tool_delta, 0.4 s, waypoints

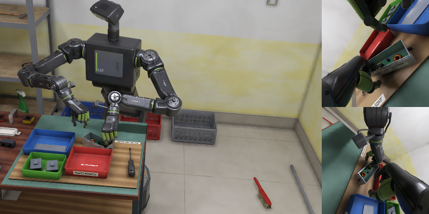R -321 1048 1549, -1 98 -20, 96 -4 -27, 23, tips 15 20 124, 15 73 126, 7 44 74, -10 40 66, -21 39 60. L -174 1132 1529, 16 97 -16, 26 12 96, 13, tips 14 -28 124, 15 -68 126, 7 -43 71, -9 -39 62, -22 -39 56. Base. Camera 1165, 4 51 86, 100 -7 0

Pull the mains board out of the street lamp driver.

R500500500t501500500i500501500m500500500l500500500 L488491450500502501501t500500500i500501500m500500503r499499503l501500504 B500500500
